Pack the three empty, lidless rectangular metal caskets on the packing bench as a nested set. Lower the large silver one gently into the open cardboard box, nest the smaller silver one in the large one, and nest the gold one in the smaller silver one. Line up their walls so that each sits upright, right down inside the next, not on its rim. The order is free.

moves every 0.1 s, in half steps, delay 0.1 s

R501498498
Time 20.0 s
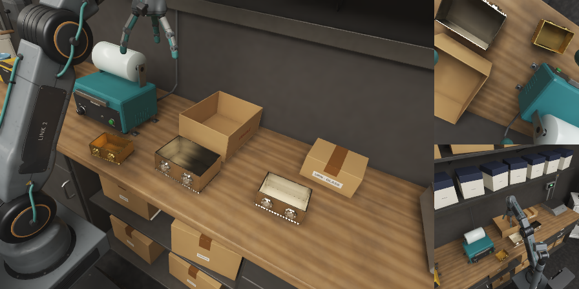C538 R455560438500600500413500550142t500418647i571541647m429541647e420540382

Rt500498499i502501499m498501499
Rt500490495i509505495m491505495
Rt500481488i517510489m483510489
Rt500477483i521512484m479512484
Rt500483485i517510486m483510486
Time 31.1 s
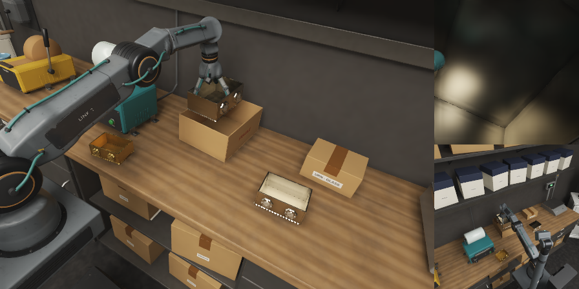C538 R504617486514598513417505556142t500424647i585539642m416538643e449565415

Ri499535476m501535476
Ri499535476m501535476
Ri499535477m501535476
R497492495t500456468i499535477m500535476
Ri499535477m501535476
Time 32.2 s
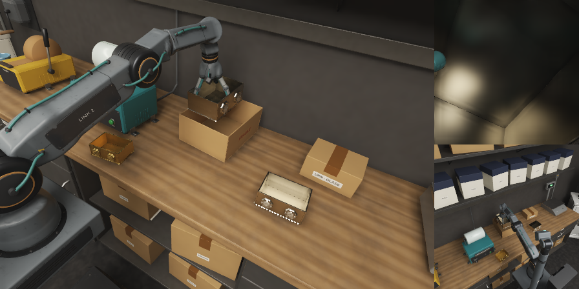C538 R504617486514598513417505556142t500426647i585539642m416538643e449565415

R499530496497500501500t500453468i499535476m501535476
R499548496495500503500i499535476m501535476
R499562497494500505500i499535477m501535476
R499572497492502504500i499535476m501535476
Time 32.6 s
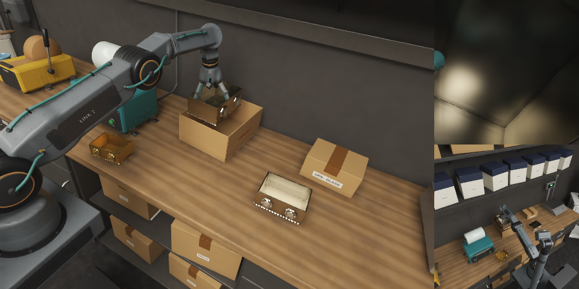C538 R505624486513598512417504556142t500424647i585539642m416538643e449567415

R499582497492502504500i499535476m501535476
R499588496493502502500t500454467i499535476m501535476
R499590497495500503500i499535476m501535476
R497588497i499535476m501535476
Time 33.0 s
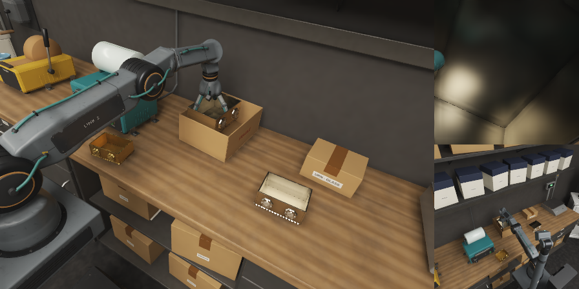C538 R505638486510599508418504557142t500424647i585539642m416538643e451576417

R497578497i499535476m501536476
R497562497i499535476m501535476
R499544496i499535476m501536476
R499528497498500499500i499535476m501536476
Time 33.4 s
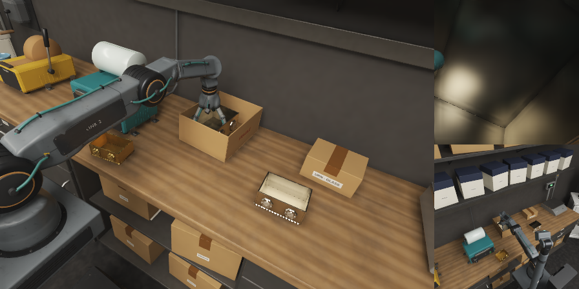C538 R504652486509599507417504556142t500424647i585539642m416538643e452582418

R499516497t500489496i475505501m524506500
R499508497t500495499i475499504m524500503
Rt500499499i479497502m520498502
R497500497t500502499i494499500m506499500
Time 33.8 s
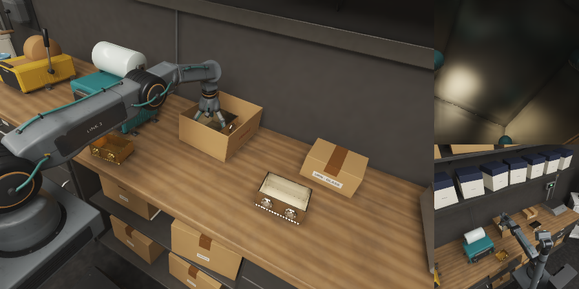C538 R505655486510599507418504556133t500424647i564536646m436536646e452585419

Rt500503499i498499500m503499500
Rt500505501i498499501m502499501
Rt500511503i482490502m519490502
Rt500523503i466481499m534481499
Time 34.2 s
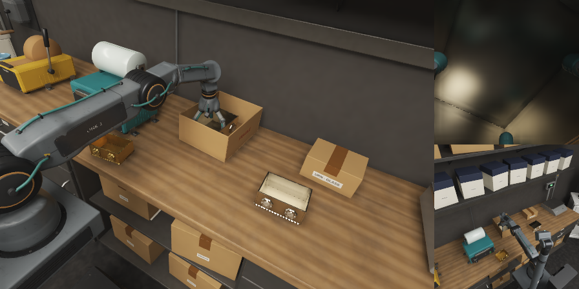C538 R504656486510599506418505556123t500428647i559534647m441534647e452585419

Rt500524501i467481497m533481497
Rt500493497i515509498m484509498
Ri528516500m472516500
hold
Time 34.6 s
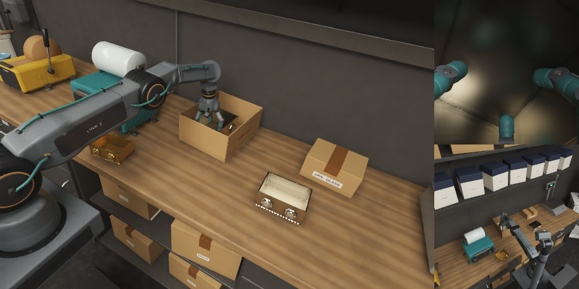C538 R504656486510599506418505556089t500441648i542524648m458524648e452585419

hold
R499496496i503502499
hold
hold
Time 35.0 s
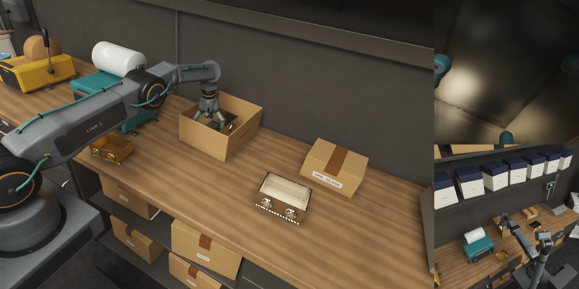C538 R504656486510599506418505556121t500431647i559534647m441534647e452585419

hold
hold
R501482498
R501464498503500499500
R501434498
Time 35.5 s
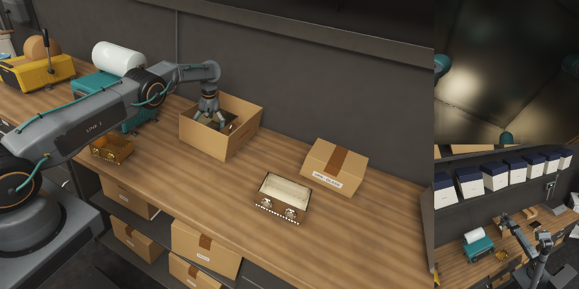C538 R504655486510599506418505556122t500431646i560535646m440534647e452584419

R499410497503500499500
R499386497503500497500
R499378496503500497500t500497500i503501500m497502500
R500386492505504497500
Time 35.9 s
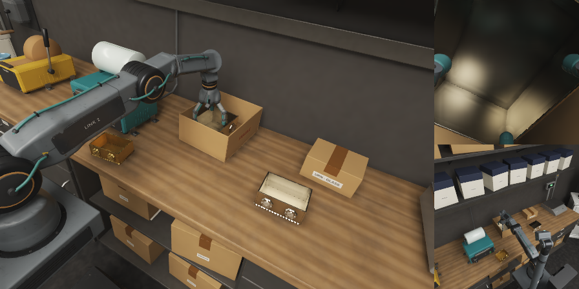C538 R505643486511599507418505556122t500431646i560535646m440534647e451578418

R506406481504512499500i502501500
R523432455501526503500
R540452427500540506500
R554470400499552510500
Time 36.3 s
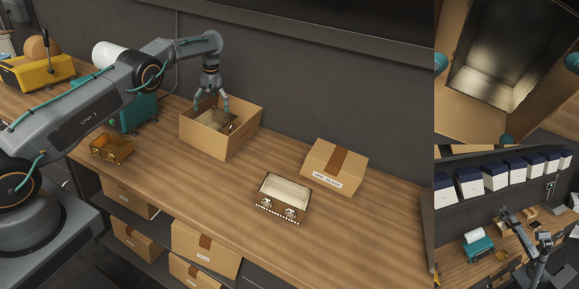C538 R506627484512599509421504561128t500428646i562536646m438536647e451569415

R563482386499560510500
R565488378499562510500
R569494375501564509500
R569496375502564507500
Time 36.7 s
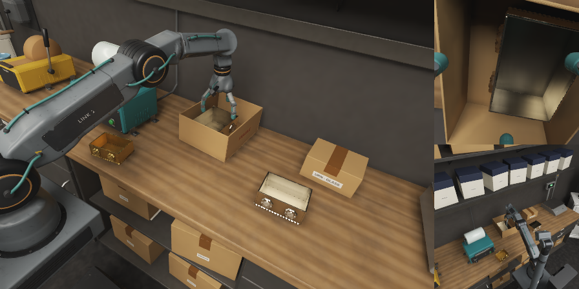C538 R515623467509599505443501582128t500428646i562536646m437536647e456560406

R569496375503564505500
R567498374501564504500
R566498376501564504500
R569498375501562504500
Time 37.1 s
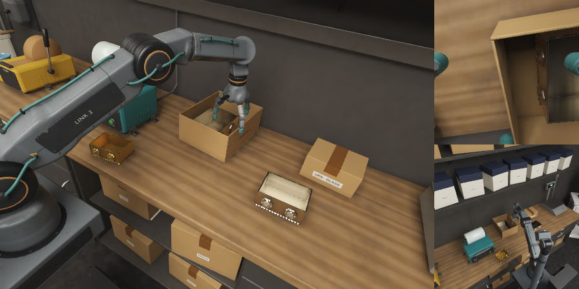C538 R527623447507600504476498597128t500428646i562536646m437536647e462553395

R569498375501562504500
R569498375501564504500
R568498377501564504500
R568498377501564504500
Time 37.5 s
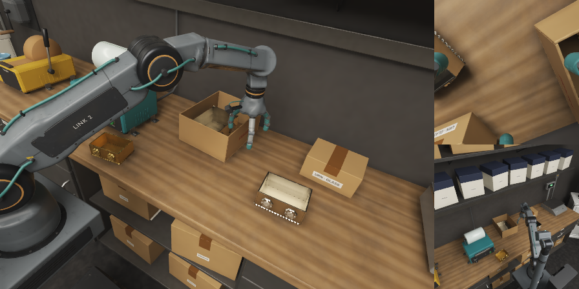C538 R538623427505600502512497599128t500428646i562536646m437536647e468552385

R568500377501564503500
R568508377499564502500
R565520380499564502500
R561542385499564504500
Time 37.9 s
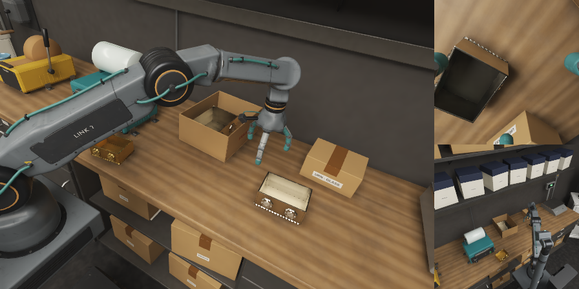C538 R550623407504600502547497588128t500428646i562536646m437536647e475555375

R556562396499562504500
R545580418499558502500
R532588443499554502500
R518580468498542499500
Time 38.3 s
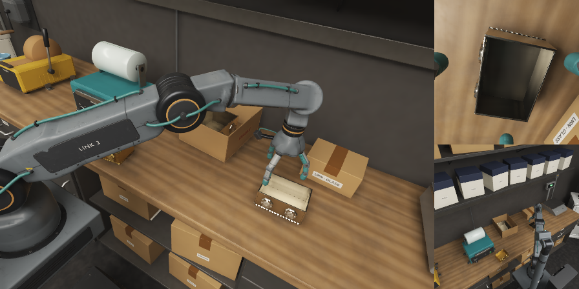C538 R559632389502600500575499567128t500428646i562536646m437536647e483566367

R507562483498532499500
R502536494498518499500
hold
hold
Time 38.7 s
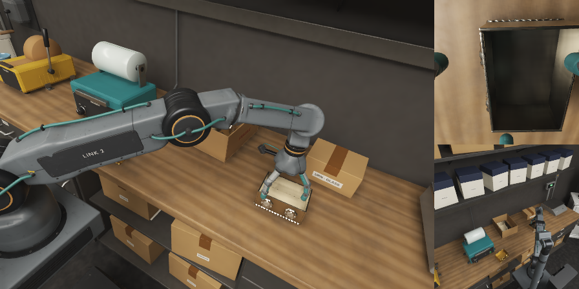C538 R562644385501600499587499550128t500428646i562536646m437536647e485572365

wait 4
R497498501
R497498503
hold
hold
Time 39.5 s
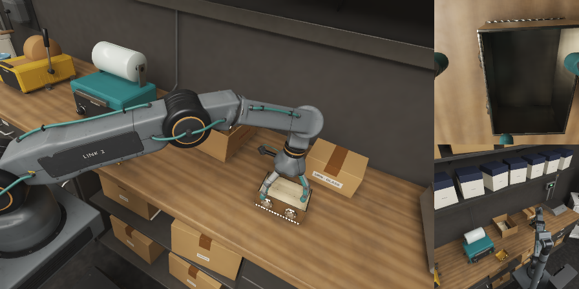C538 R562644385501600499587500549128t500428646i562536646m437536647e486573366

hold
R496508499
R496520499501502498500
R496532499
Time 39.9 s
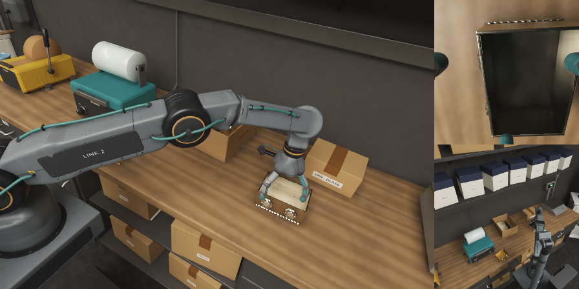C538 R562645386501600499587500549128t500428646i562536646m437536647e485572366

R496540499
R498546499
R498546499t500495500i505503500m496503500
R497532497t500486498i515509496m486508496
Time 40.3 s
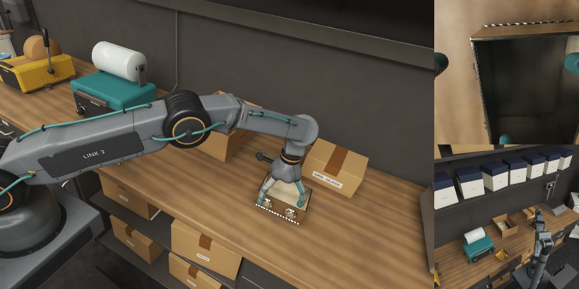C538 R561652385502600499588499548128t500428646i562536646m437536647e486573366

R493518496t500476490i524514488m477514488
R491504495t500478489m480511488
R490498497t500485491i515509489
R490498497t500493495m491505493
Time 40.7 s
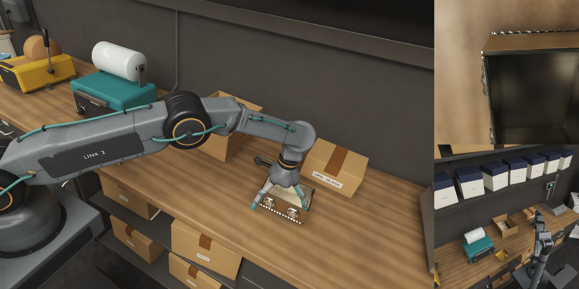C538 R561655385502600499588499548142t500403637i581548639m419548639e486573366

R489496495i510504493m490504493
R489496495500500500500t500500499i511503492m489504492
R491496495i512503491m488503491
Ri513503491m487503491
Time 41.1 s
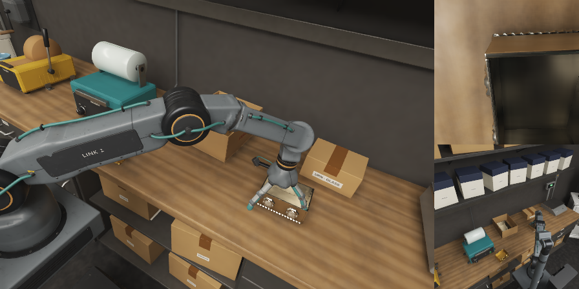C538 R559655384502600499588499548142t500399634i582550637m419550638e485571365

R496496499i514503490m486504490
Ri515503490m484504490
Ri516504489m483504489
Ri517504488m482504488
Ri518504487m481504486
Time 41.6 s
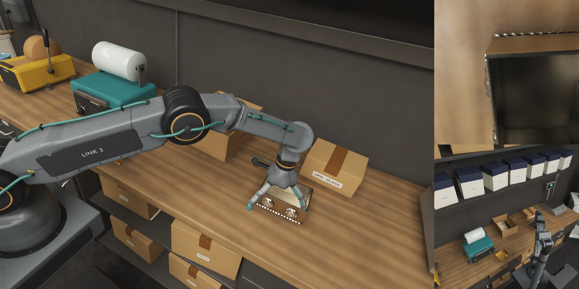C538 R559655384501600498588500548142t500399634i582550637m419550638e485570365

Ri519504486
Ri520504486m479504485
Ri521504485m478505484
Ri522504484m477505483
Ri523504483m476505481
Ri524505482m476505480
Ri525505481m475505478
Ri526505478m474505475
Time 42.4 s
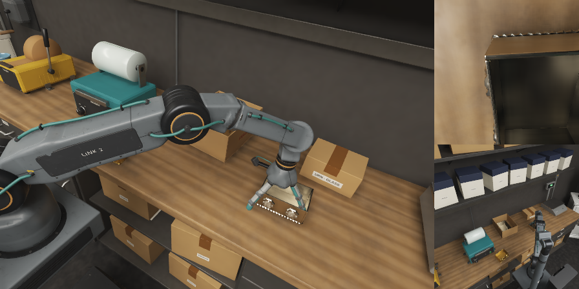C538 R559655384502600498588499548142t500399634i581550640m419550641e485570365

Ri527505475m473506473
Ri528505472m472506470
Ri529506470m474504472
Ri529505469m476502474
Ri527503472m479500476
Ri524501474m480499476
Ri522500476m479499476
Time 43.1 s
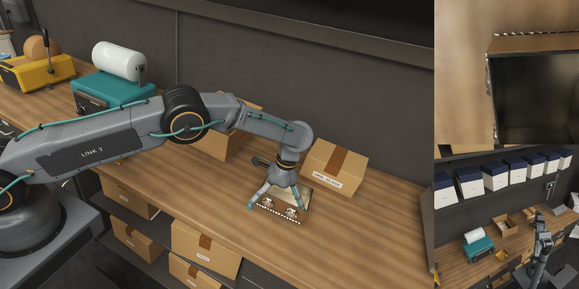C538 R559655384502600498588499548142t500399634i581549641m420549642e485570365

R498492499i520499476m479500475
R498478499i520500476m478501475
R498456499502496501500i521500476m479501475
R498428499503490499500i521502475m479503475
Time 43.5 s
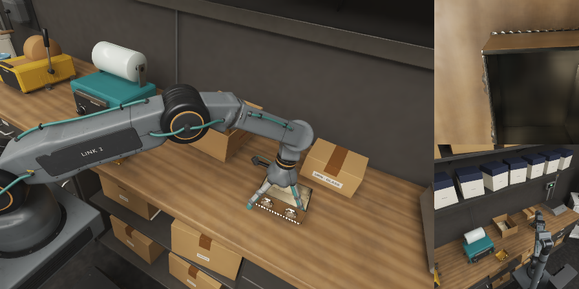C538 R559654384502600498588499548142t500399634i581546643m419545643e485569365

R495402503501478498500i521502475m479503475
R493380510501466498500i521503475m479504475
R487368523501458496500i521503475m479504475
R477364539501452496500i521503475m480504475
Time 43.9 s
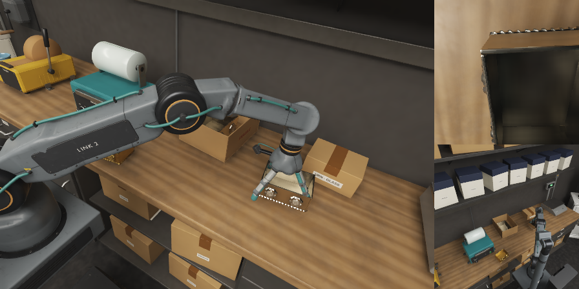C538 R558639385502600499581499559142t500399634i581545643m419545643e482563365

R467374559501452496500i520503475m480504475
R457390579501450496500i520504475m480504475
R448414599499450496500i520504475m480504475
R440438611499450496500i520504475m480504475
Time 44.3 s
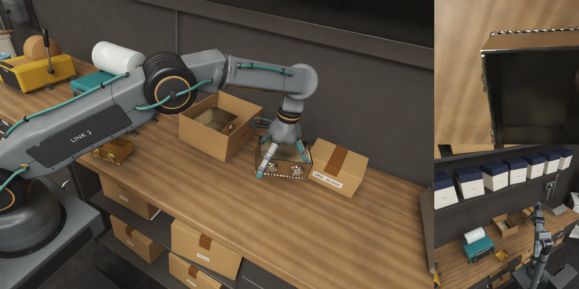C538 R553619395505600501561497579142t500399634i581545643m419545643e477554368

R435462622499450496500i520504475m480505475
R431480627501450496500i520504475m480505475
R430490629501450496500i520504475m480505475
R433494628499450496500i520504475m480505475
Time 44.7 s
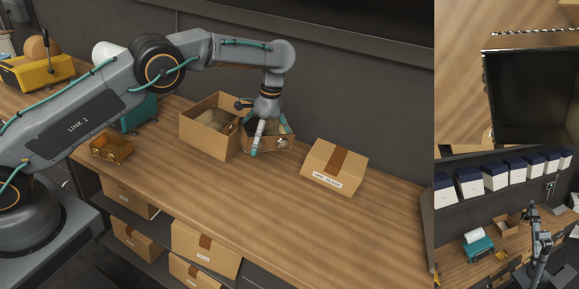C538 R543613414507600501536496593142t500399634i581546643m419546643e469547377

R433496628499452496500i520504475m480505475
R433496628499450496500i520504475m480505475
R432496630499450496500i520505475m480504475
R430496629499450496500i520505475m480504475
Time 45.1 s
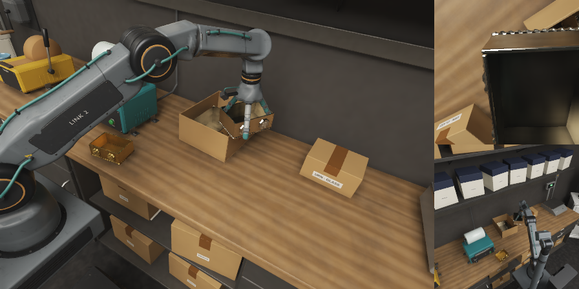C538 R532613435508600502509497600142t500399634i581546642m420546643e463547387

R433498628499452496500i520505475m480504475
R433498626499452496500i520504475m480504475
R439498615500454494500i520504475m480504475
R445498602499460496500i520504475m480504475
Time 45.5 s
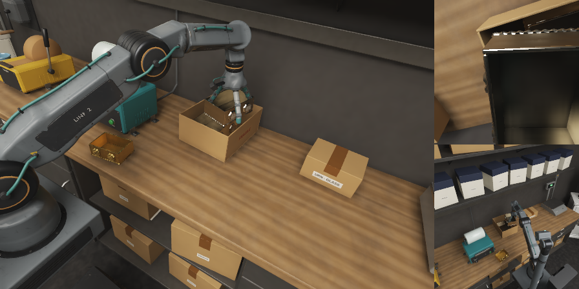C538 R521613456510599504481498598142t500399634i581547642m419546643e458553399

R456500581499468496500i520504475m480504475
R466502561501476498500i520504475m480504475
R480502538501484498500i520504475m480504475
Ri520504475m480504475
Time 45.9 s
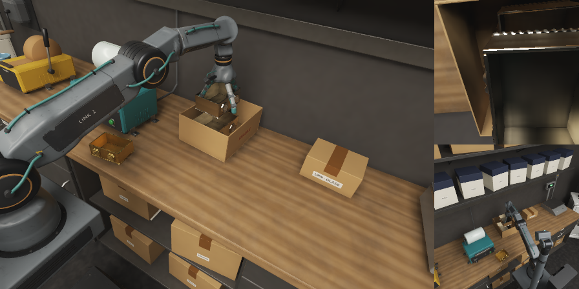C538 R514614470512599505464500593142t500399634i581547642m419546643e455562408

R496496505i520504475m480504475
Ri520504475m480504475
R498496499i520504475m480504475
Ri520504475m480504475
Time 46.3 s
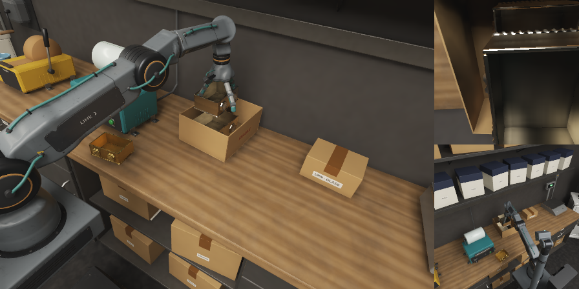C538 R513614471512599505461500592142t500399634i581547642m419546643e455565410

Ri520504475m480504475
R499496497i520504475m480504475
Ri520504475m480505475
Ri520504475m480505475
Ri520504475m480504475
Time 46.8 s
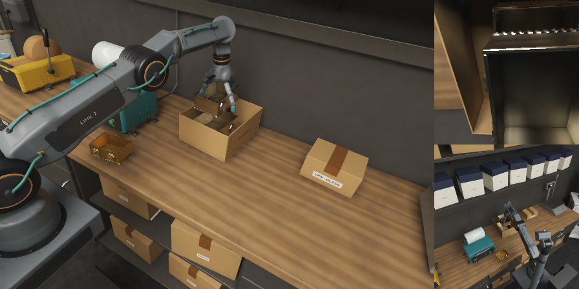C538 R513614472512599505461500592142t500399634i581547642m419547642e455565410

Ri520504475m480504475
Ri520504475m480504475
Ri520504475m480504475
R498500499i520504475m480504475
R496512501502500501500i520504475m480504475
R495530503501500503500i520504475m480504475
R497550503499500504500i520504475m479504475
R499564504498500508500i520504475m479504475
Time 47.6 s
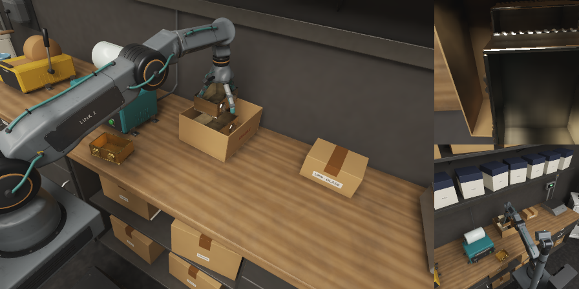C538 R513617472511599505462500592142t500399634i581547642m419547642e455564410

R499572502495500509500i520504475m479504475
R500568500i520504475m479504475
R499560497496498505500i520504475m479504475
R499554497i520504475m479504475
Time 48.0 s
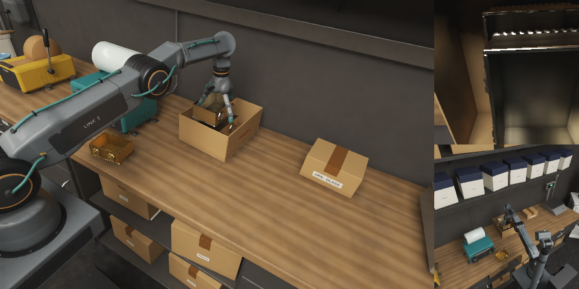C538 R513628473507600502462501592142t500399634i581547642m419547642e457572412

R499556497499500504500i520504475m479504475
R500564500i520504475m479504475
R500572500499500504500i520504475m479504475
R500570500i520504475m479504475
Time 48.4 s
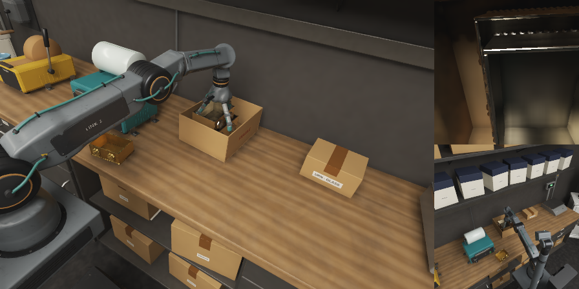C538 R513638472505600501461501592142t500399634i581547642m419547642e457576412

R499560497i520504475m479504475
R499542497500500500500i520504475m479504475
R499530497499500502500i520504475m479504475
R498520499t500511509i495493501m505493501
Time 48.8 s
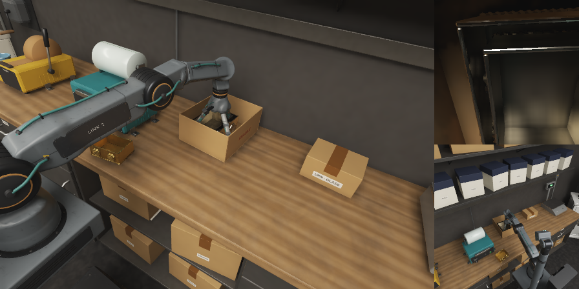C538 R513649472504600500461502592142t500399634i581547642m419547642e458581413

R499512504499500502500t500512509i491493503m509494503
R496504505t500513509i490495504m510495504
R496500507t500507504i495500502m505500502
R496498507501500498500t500505501i489495504m511495504
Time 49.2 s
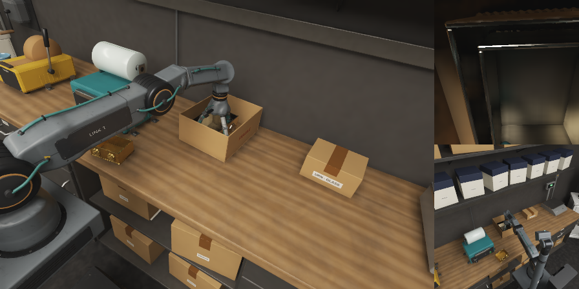C538 R512652473504600499461502592142t500410642i574541645m427541645e458586414

Rt500501500i498500501m502499501
Rt500503502
Rt500504503m497502499
Rt500512504i486492504m514492504
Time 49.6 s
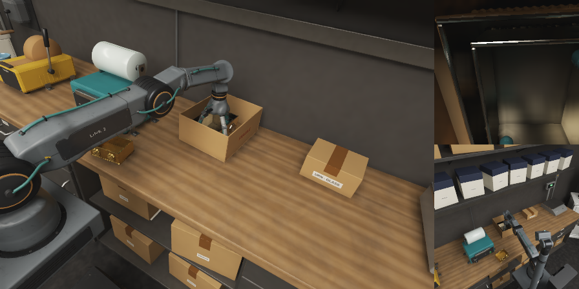C538 R512652474504600499461502592142t500415644i569540647m431539647e458588415

Rt500502501i501500500m499501500
Ri503502499
Rm493504497
R499498497
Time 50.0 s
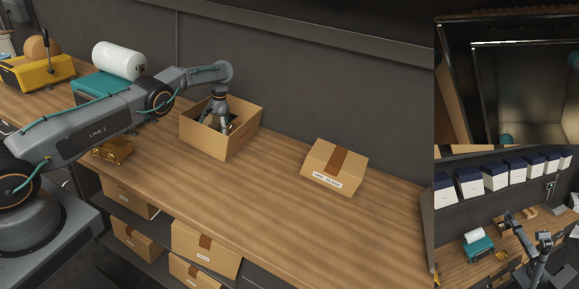C538 R512652474504600499461502592141t500420647i567539648m433539648e458588415

R499498496
hold
hold
hold
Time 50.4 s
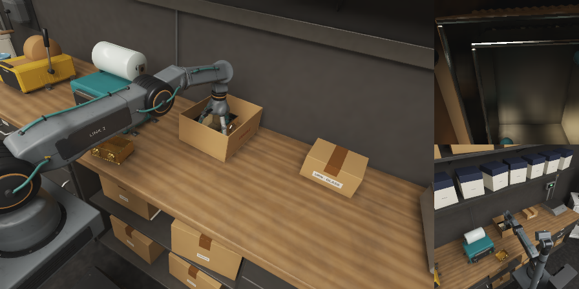C538 R512652474504600499461502592142t500419647i570541647m430540647e458586414

hold
R499482497503500499500
R499462497
R499426497505500497500
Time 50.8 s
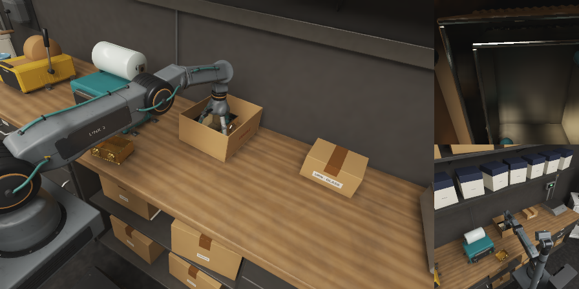C538 R512651474505600500461502592142t500419647i570541647m430540646e458586414

R499402497506500495500t500506500i496497500m505497500
R499386497506500495500t500512500i491494500m511494500
R495388496504502495500t500511500i491495500m510494500
R475408486503510499500t500509499i491495499m510494499
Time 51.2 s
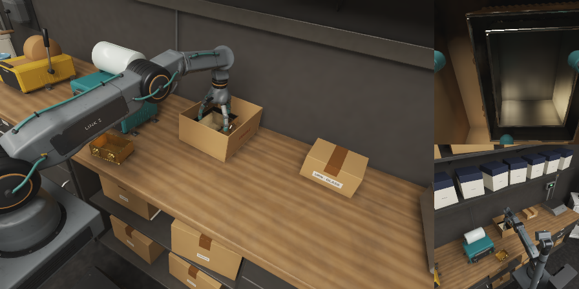C538 R512636474507600503461500592128t500428647i563536647m438536647e457575413

R450430474499520502500t500506500i491495500m510494500
R416452455498530506500t500505500i491495500m510494500
R390470443496536507500t500506500i490495500m509495500
R375482436496540505500t500507500i492495500m505497500
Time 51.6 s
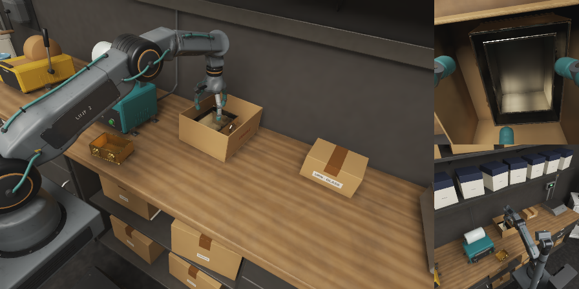C538 R504625470506600502472500596105t500436647i552530647m450529647e451558409

R368490433496542505500t500508500i497498500m504498500
R365496435499542504500t500508500i497498500m502499500
R365498437499542502500t500504500i490494499m511494499
R364500441499542502500t500501500i498499500m501500500
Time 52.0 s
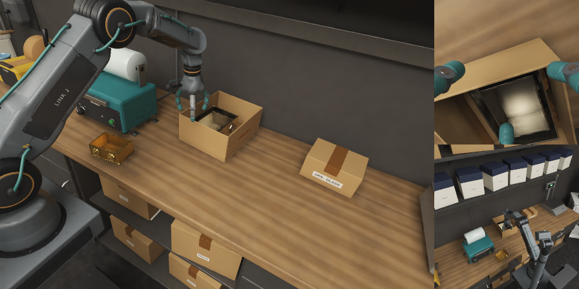C538 R483624460504600500495500600090t500446647i546527647m455526646e439536401

R363498442499544502500t500502500m498501500
R364500447499544502500i504502500
R365498449500544500500
R363498455500542500500
